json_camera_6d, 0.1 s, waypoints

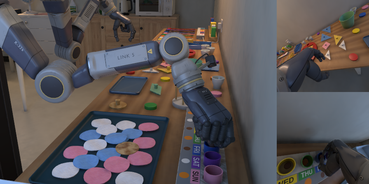R 168 123 660, 1 94 34, 62 26 -74, 3, tips 18 33 107, 18 58 108, 6 44 67, -10 42 60, -22 40 54. L -70 -261 1408, 1 94 35, -99 6 -13, 45, tips 16 -17 124, 24 -77 126, 6 -77 125, -10 -41 66, -21 -39 59. Base. Camera 384, -1 -94 -35
{"right": {"position": [0.168, 0.123, 0.660], "rotation": [0.785, -0.220, 0.579, 0.620, 0.264, -0.739], "gripper": 0.003, "thumb": [0.018, 0.033, 0.107], "index": [0.018, 0.058, 0.108], "middle": [0.006, 0.044, 0.067], "ring": [-0.010, 0.042, 0.060], "little": [-0.022, 0.040, 0.054]}, "left": {"position": [-0.070, -0.261, 1.408], "rotation": [0.144, 0.341, -0.929, -0.990, 0.059, -0.132], "gripper": 0.045, "thumb": [0.016, -0.017, 0.124], "index": [0.024, -0.077, 0.126], "middle": [0.006, -0.077, 0.125], "ring": [-0.010, -0.041, 0.066], "little": [-0.021, -0.039, 0.059]}, "base": [0.000, 0.000, 0.000]}

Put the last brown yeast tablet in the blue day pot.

{"right": {"position": [0.169, 0.126, 0.659], "rotation": [0.780, -0.222, 0.585, 0.626, 0.265, -0.734], "gripper": 0.002, "thumb": [0.018, 0.033, 0.106], "index": [0.018, 0.058, 0.108], "middle": [0.006, 0.044, 0.068], "ring": [-0.010, 0.041, 0.061], "little": [-0.022, 0.040, 0.055]}, "left": {"position": [-0.070, -0.261, 1.408], "rotation": [0.144, 0.341, -0.929, -0.990, 0.059, -0.132], "gripper": 0.045, "thumb": [0.016, -0.017, 0.124], "index": [0.024, -0.077, 0.126], "middle": [0.006, -0.077, 0.125], "ring": [-0.010, -0.041, 0.065], "little": [-0.021, -0.039, 0.059]}, "base": [0.000, -0.001, 0.000]}
